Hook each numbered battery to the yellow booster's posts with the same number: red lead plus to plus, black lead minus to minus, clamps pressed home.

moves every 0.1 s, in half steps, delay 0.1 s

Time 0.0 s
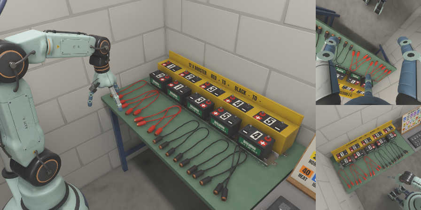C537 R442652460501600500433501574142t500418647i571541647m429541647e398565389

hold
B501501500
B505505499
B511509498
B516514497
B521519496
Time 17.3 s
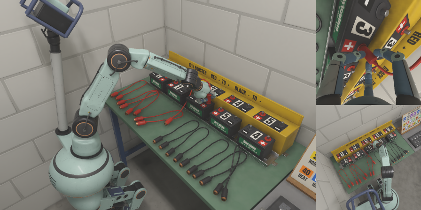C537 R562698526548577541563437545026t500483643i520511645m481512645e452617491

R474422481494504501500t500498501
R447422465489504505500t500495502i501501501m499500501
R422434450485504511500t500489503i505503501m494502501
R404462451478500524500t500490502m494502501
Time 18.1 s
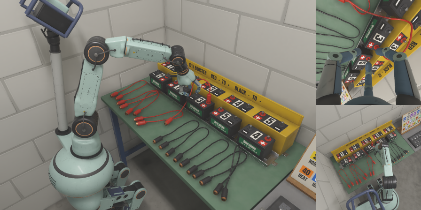C537 R532681512523596517576471558042t500471646i525515647m475515646e433607490

R452514514466494545500t500499500
R462536520466494543500
R466556523468492541500
R467580525468492541500
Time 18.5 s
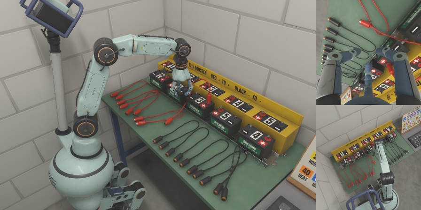C537 R521686514491599492577512563043t500470646i525515647m474515646e445614496

R471598525468492539500
R475608526468492535500
R478608524471492531500
R482590518478494524500
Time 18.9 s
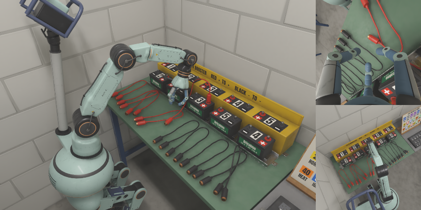C537 R514707519465588468565547560043t500470646i526515647m474515646e461629507

R489564511487496515500
R493534505493498507500
hold
hold
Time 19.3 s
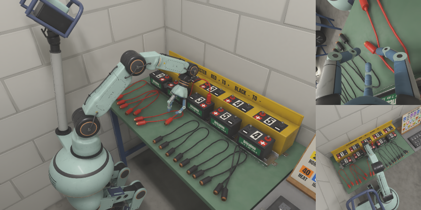C537 R511719521458581459558559557043t500470646i526515647m474515646e465635511

hold
hold
R487504487498498502500
R472512473496494504500
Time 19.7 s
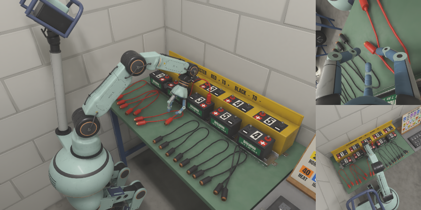C537 R510719520457580458557560557043t500470646i526515647m474515646e465635511

R463528462493492505500
R460540460493494505500
R474544473496496504500
R491540489498498502500
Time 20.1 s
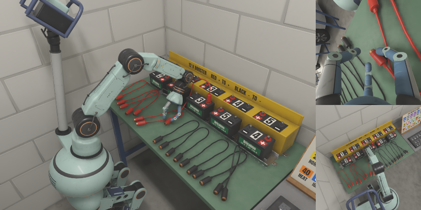C537 R503727512457577453552564557043t500470646i526515647m474515646e463632510

R498536498
R500530500
R500516500
R502506502
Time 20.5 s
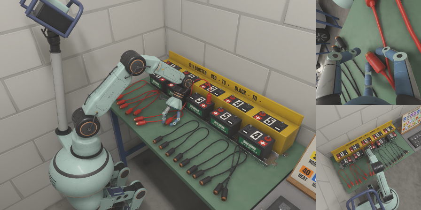C537 R503732512457577453552564557042t500470646i525513646m475513646e465635511

R505504507m500502501
R509504511i501503501
R513502515i501504501
R514502517i501505501m499505501
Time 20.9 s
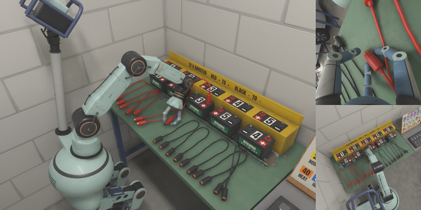C537 R505733514457577453552564556041t500470646i525512646m475512646e466637512

R516502518i501506501m498505502
R513502515t500506500i495501501m504501501
R507504509t500512500i489497501m510496501
R504506504t500512500i489496500m511496500
